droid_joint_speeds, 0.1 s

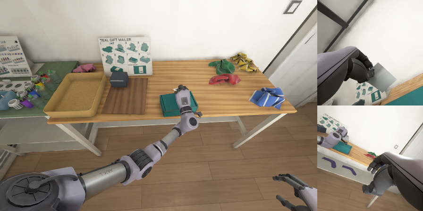R joints 13 33 119 64 -68 -11, 537 -253 989, 25 38 -89, 75 51 42, 45, tips 15 17 124, 23 77 125, 5 77 125, -11 40 66, -27 38 59. L joints 34 -5 48 -119 -60 110, 711 309 994, 58 74 -35, -21 -27 -94, 0, tips 16 -44 122, 21 -55 124, 5 -53 124, -12 -43 56, -28 -40 51. Torso joints 582. Base. Head 42 52. Camera 216 50 1529, 46 41 -79, 67 -75 0

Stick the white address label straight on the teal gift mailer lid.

[0.00, 0.01, 0.00, 0.00, 0.00, 0.00, 0.53, 0.000, 0.000, 0.000, 0.000, 0.000, 0.000, 0.000, 0.000, 0.000, 0.000, 0.000, 0.000, 0.000, 0.000, 0.000, 0.03, -0.04, -0.07, -0.03, -0.04, 0.02, 1.00, 0.000, 0.000, 0.000, 0.000, 0.000, 0.000, 0.000, 0.000, 0.000, 0.000, 0.000, 0.000, 0.000, 0.000, 0.000, 0.000, 0.000, 0.000, 0.00, 0.00, 0.00]
